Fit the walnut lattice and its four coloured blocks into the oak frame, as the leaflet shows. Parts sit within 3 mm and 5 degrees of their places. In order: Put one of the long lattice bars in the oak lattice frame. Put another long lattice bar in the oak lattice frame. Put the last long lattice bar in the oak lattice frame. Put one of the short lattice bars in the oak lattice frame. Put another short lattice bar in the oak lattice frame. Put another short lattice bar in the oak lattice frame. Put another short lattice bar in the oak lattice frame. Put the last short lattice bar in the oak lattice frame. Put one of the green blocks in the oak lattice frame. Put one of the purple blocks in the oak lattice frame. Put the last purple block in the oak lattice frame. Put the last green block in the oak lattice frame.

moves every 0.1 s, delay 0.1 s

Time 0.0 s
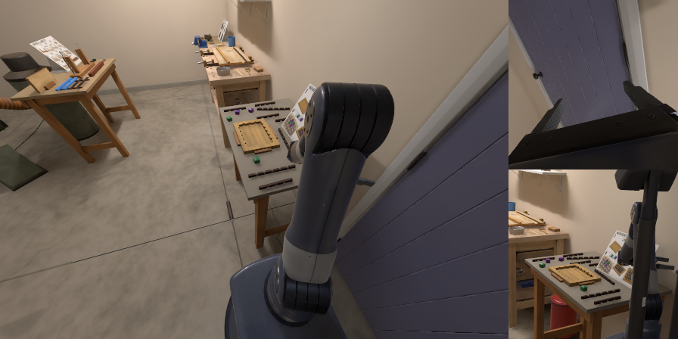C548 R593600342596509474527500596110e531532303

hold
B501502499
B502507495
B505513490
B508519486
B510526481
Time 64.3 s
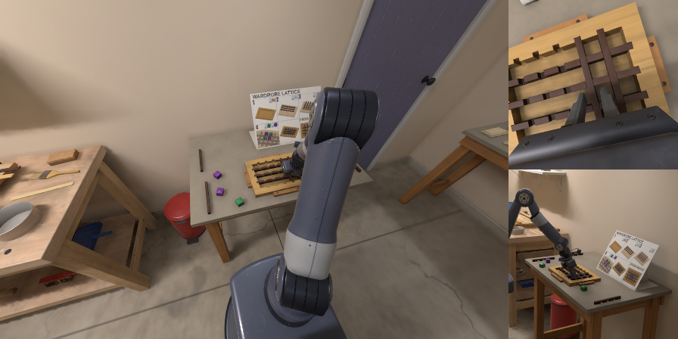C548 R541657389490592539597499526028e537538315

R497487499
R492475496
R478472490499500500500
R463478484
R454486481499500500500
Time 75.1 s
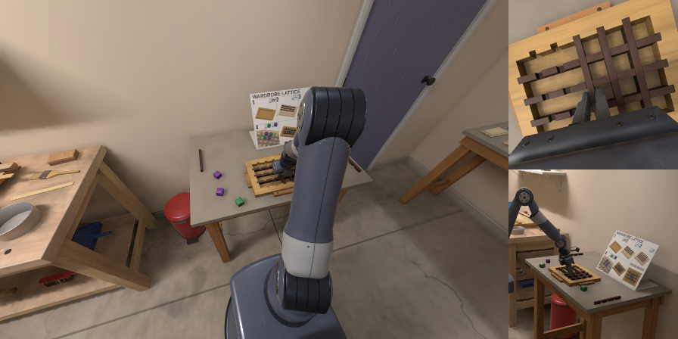C548 R531657386492594533597500526021e531537314

hold
hold
R498489500
R495477500
R482473503
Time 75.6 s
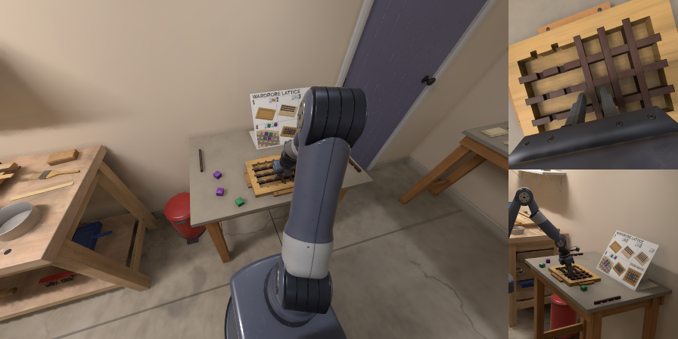C548 R530654386492594533597500526028e531536311

R466477507
R456484509501500500500
R452491510
R451496510501500501500
R451499510
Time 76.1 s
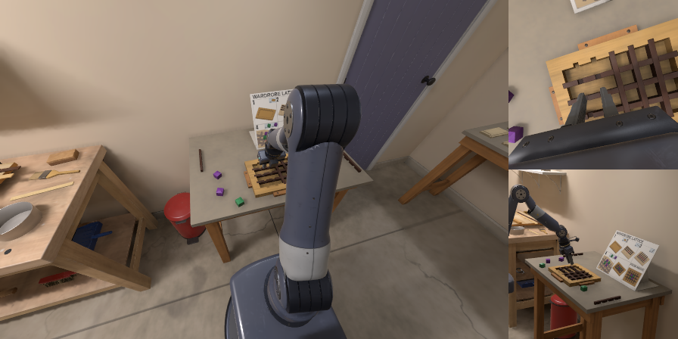C548 R509645391492594534597499526028e521535309

R451499511501500501500
R452499511
R452500510
R451500510501500500500
R451499510
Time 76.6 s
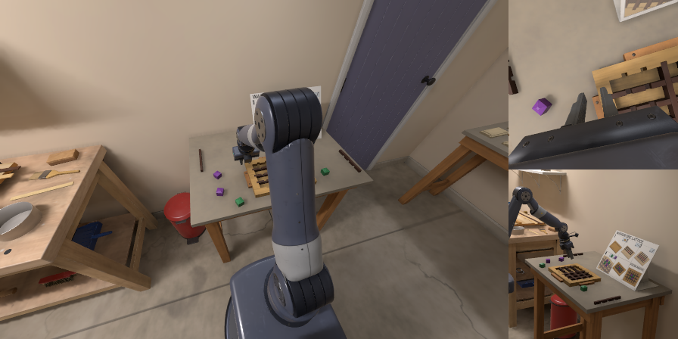C548 R482645397491593535597500526028e509540315

R452499510501499501500
R452499511502499501500
R452500510
R451500510501500501500
R452499510
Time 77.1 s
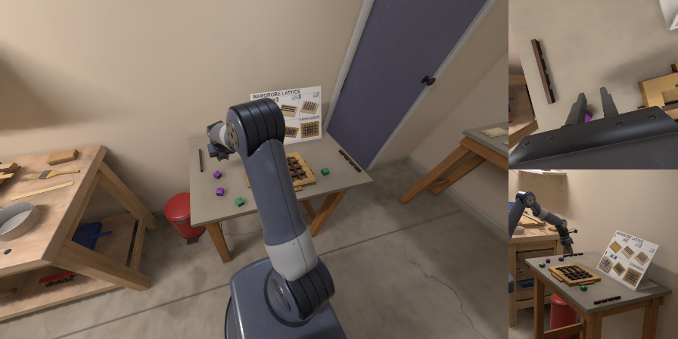C548 R455645403491593536596499526028e496548320

R452499510501500501500
R453501510
R462506508
R472510506501500501500
R485508503
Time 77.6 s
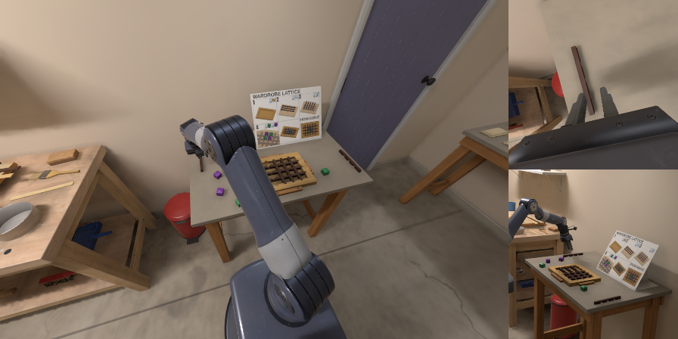C548 R431647408490592537597500526028e483561325

hold
hold
hold
hold
R501506500
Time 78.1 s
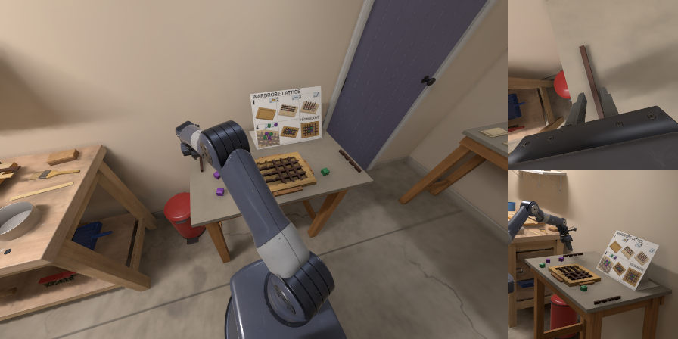C548 R428649408489592538596500526028e482562326

R500514500
R500518501
R500517502
R501514502
R501509502
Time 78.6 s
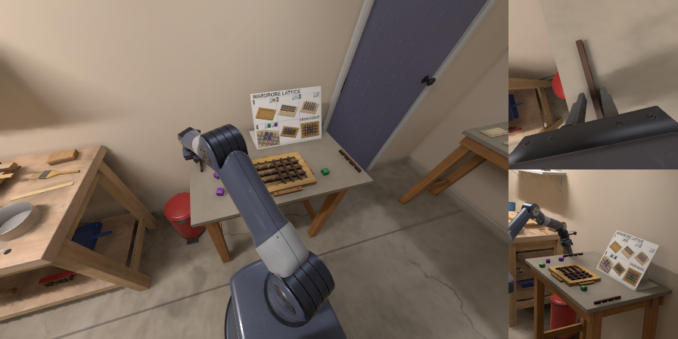C548 R427657409490592538597500526028e480567328

R501504500
hold
R501499499
hold
R501499500500500500472
hold
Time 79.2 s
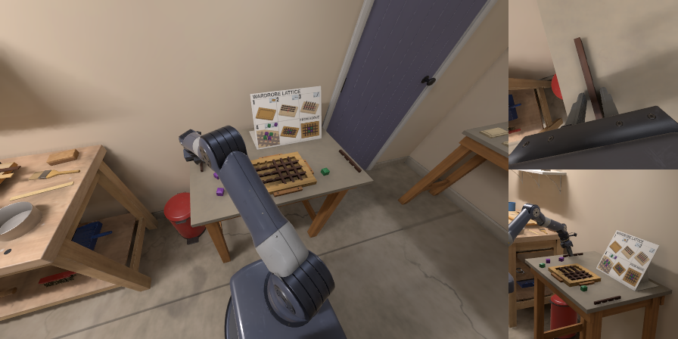C548 R427659410489592538596500526028e480567329

hold
hold
hold
hold
R501497499
R503486499
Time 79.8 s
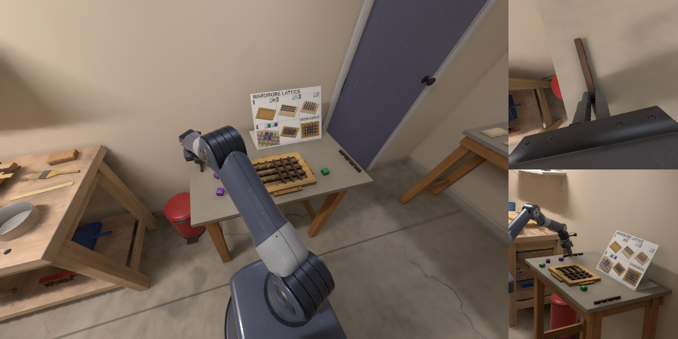C548 R427659410490592538597500526011e480567329

R508475498
R522469494501500499500
R535470490
R545477488501500498500
R550487486
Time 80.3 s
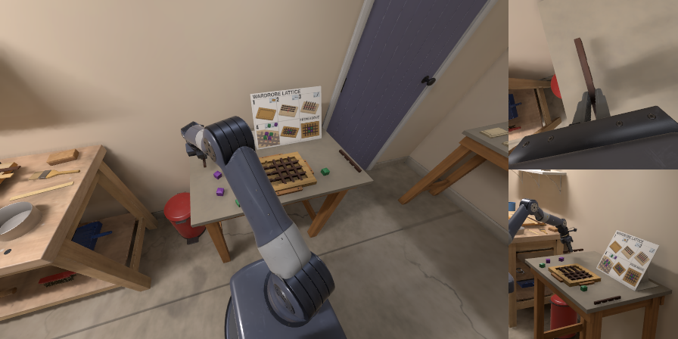C548 R439646407490592539596499526011e490553322

R552494486500500498500
R552496486501500497500
R552498485
R552499485501501498500
R553499486501501498500
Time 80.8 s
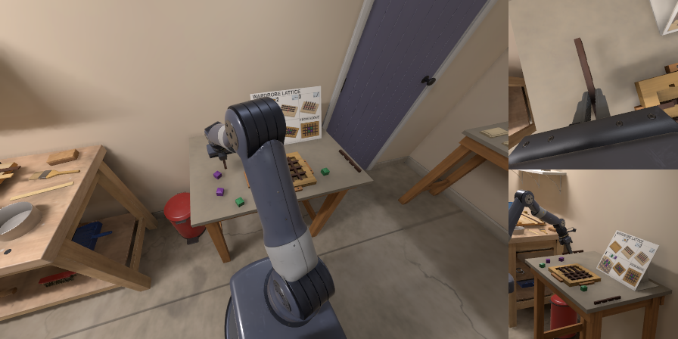C548 R467644399494591540596495526011e504541314

R552499486501500497500
R552499485
R552499485500500498500
R553499486501500498500
R552500486501500497500
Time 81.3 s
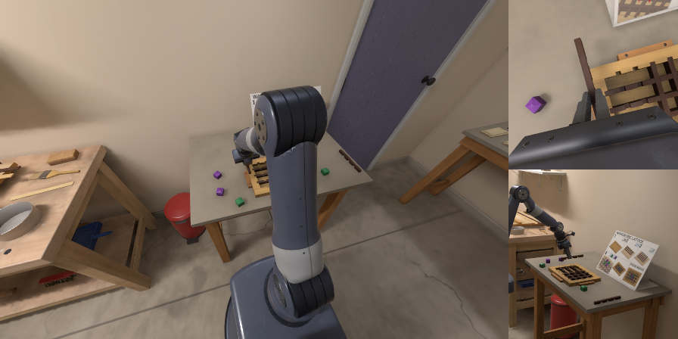C548 R495643392497591542596491526011e517534306

R550503486
R548506487501501498500
R538512489
R524517492
R511512497500500499500
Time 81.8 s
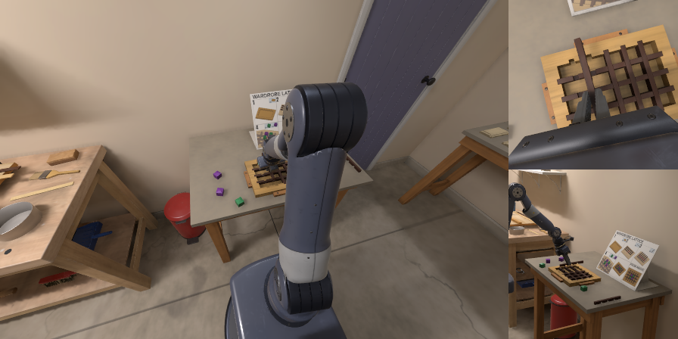C548 R519648385501590544596487525011e524533305

R504503499
hold
hold
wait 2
R499500500
hold
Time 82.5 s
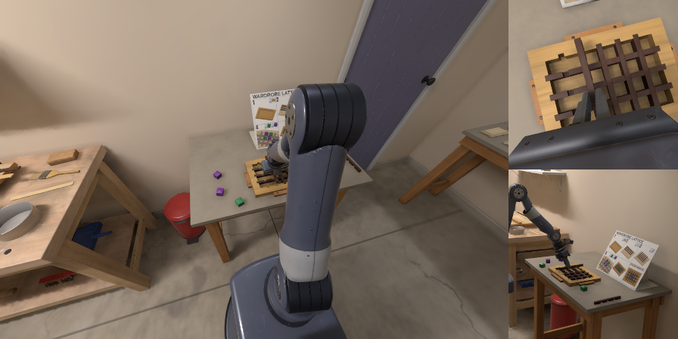C548 R521650385501590544596486525011e524533306

hold
hold
R500501499
R500503499
R500505499
R501505499
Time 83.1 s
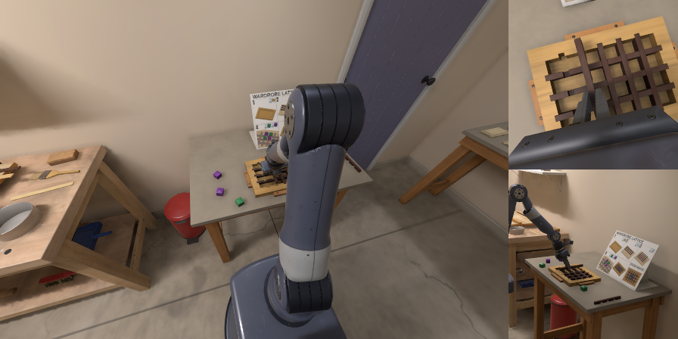C548 R521651385501590544596486526011e524533307

R501505499
R500505500
R500504499
R501502496
R502501495499500500500
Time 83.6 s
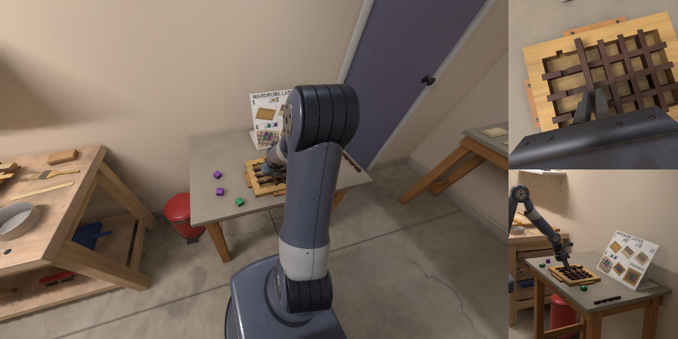C548 R521654384501590544596486525011e524534308

R501501498498500499500
R500501499498500499500
R498501499
R498502498498500503500
R499503498497500509500
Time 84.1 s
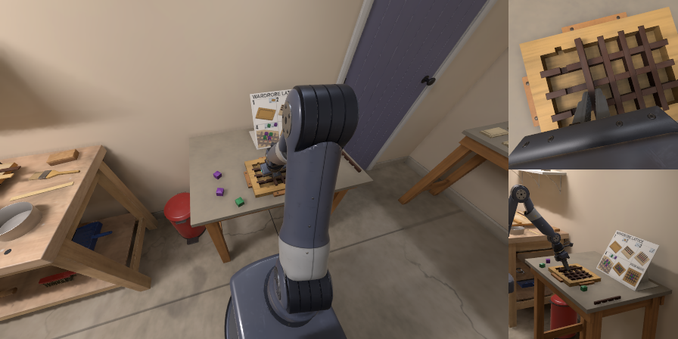C548 R521654384501591541596488526011e524534309

R500504499496500512500
R499505499498500509500
R499505499
R499505499
R499505499
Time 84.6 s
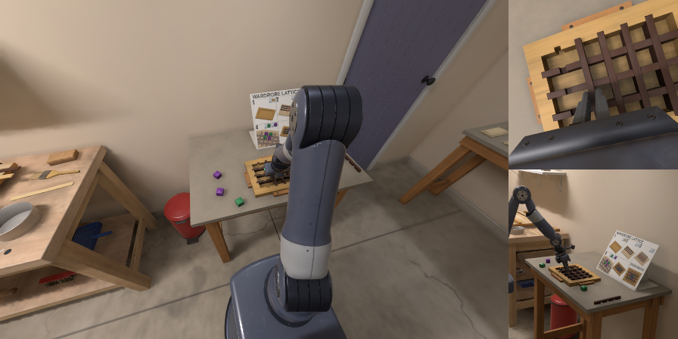C548 R521656384490592538597500526011e527536311

R498504499
hold
hold
R500500500500500500500
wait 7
R500500500500500500517
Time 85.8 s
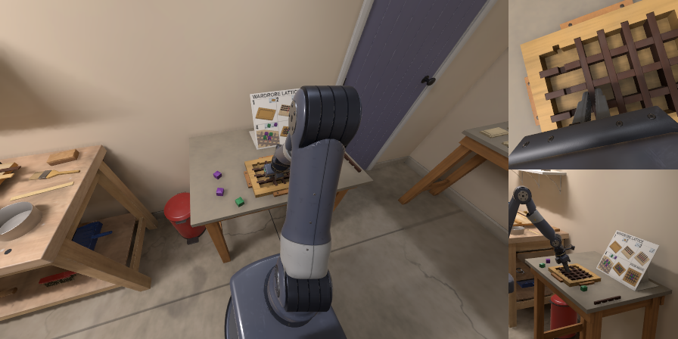C548 R521657384490592539597499526011e527536312

hold
hold
R501499499
R501497499
R503485499500500501500
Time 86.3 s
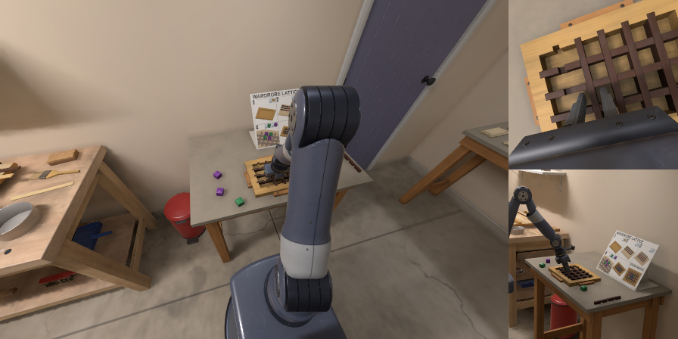C548 R521657384490592538597499526028e527536311

R508473500
R525473500
R542480501499501500500
R552487502
R554494502
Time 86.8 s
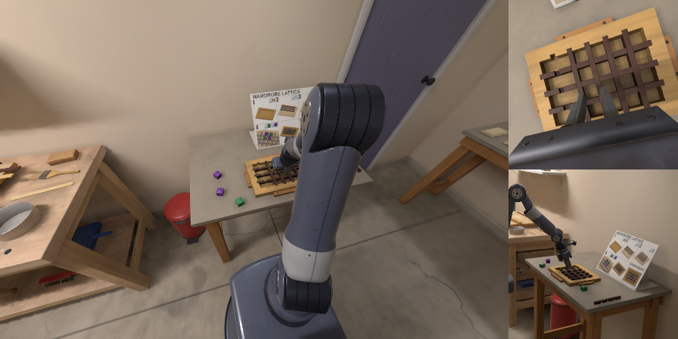C548 R534646384490592538597500525028e533532304

R555499502
R554500501500501500500
R555500501
R554500501500501499500
R554500502
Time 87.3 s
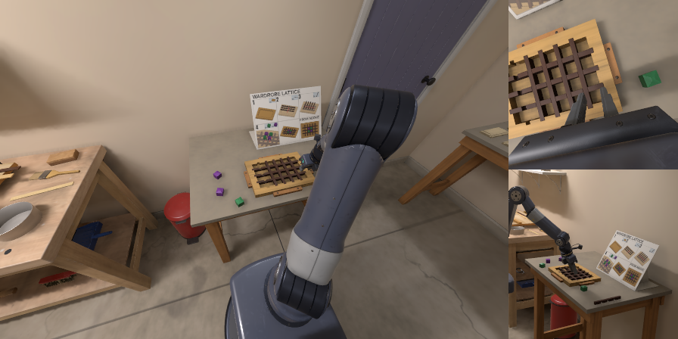C548 R564645385490592538597501525028e546536307

R554500502500501499500
R555500501
R554500501500501500500
R553500502500502500500
R553500502
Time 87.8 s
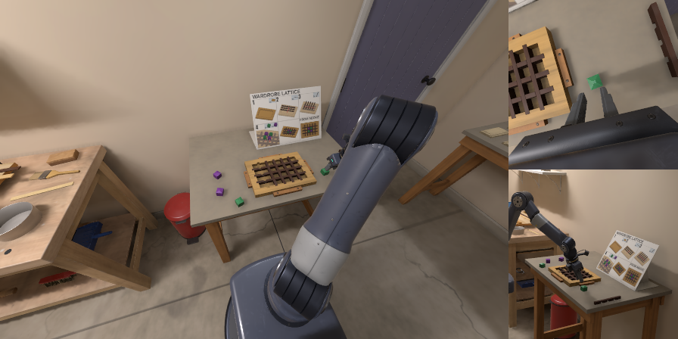C548 R594645387490592538597501523028e561543311

R554500501499501499500
R553501501
R553501502
R552502501500501500500
R542508501
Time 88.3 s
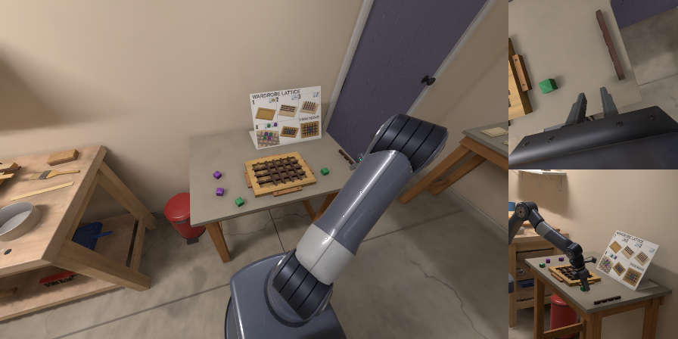C548 R624646388491593537598501522028e577556315

R529512501501501499500
R514508500
hold
hold
R499500500
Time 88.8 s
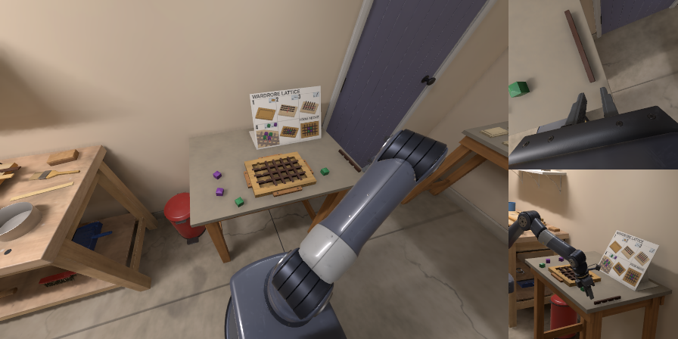C548 R635649388492592537598500521028e582561316

R499500502
R497499509500499500500
R495499518500498500500
R493500527500497500500
R491500532500497500500
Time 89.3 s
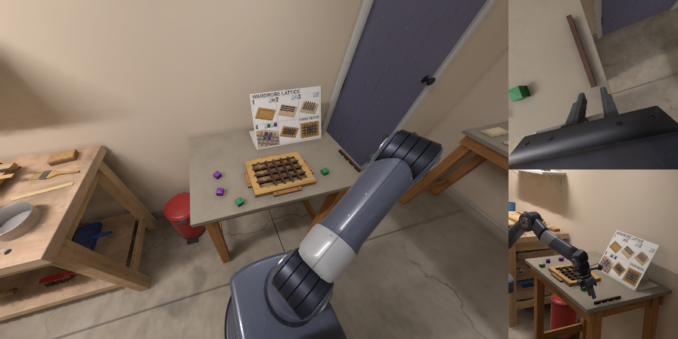C548 R634649394491592537597500523028e582565320

R491503534500497500500
R491508533500497500500
R493516522
R496520511500499500500
R498518505
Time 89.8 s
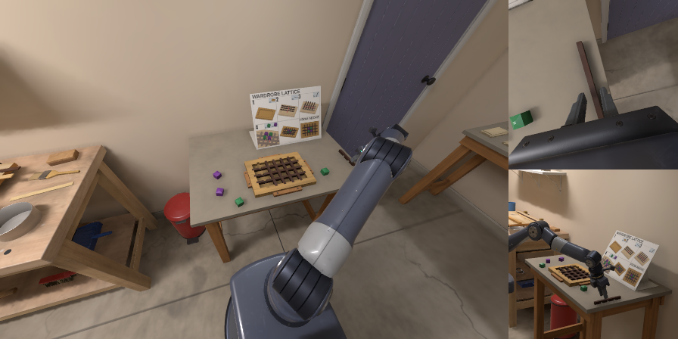C548 R630655410489593536596501527028e582577329

R499513502
R500506500501500499500
hold
R499499499
hold
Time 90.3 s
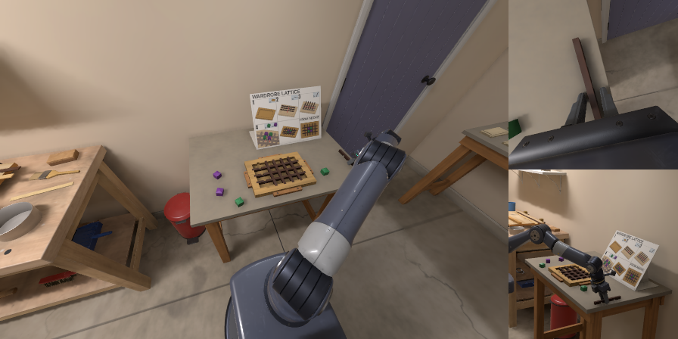C548 R630660411489592537596500528028e583579330

hold
hold
R499499499
hold
hold
R499499499500500500472
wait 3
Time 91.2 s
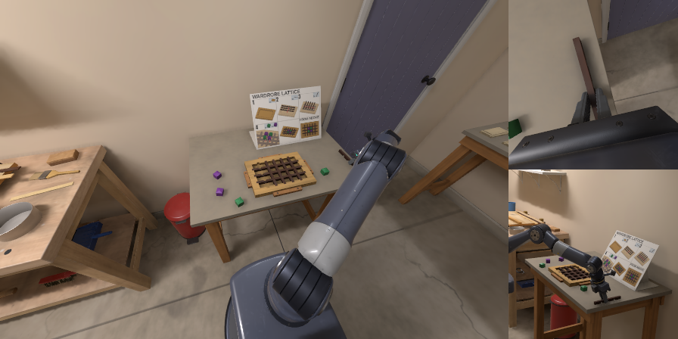C548 R630660411489593536596500528012e583579330

hold
hold
R499497499
R497486499
R493473498
R479468494
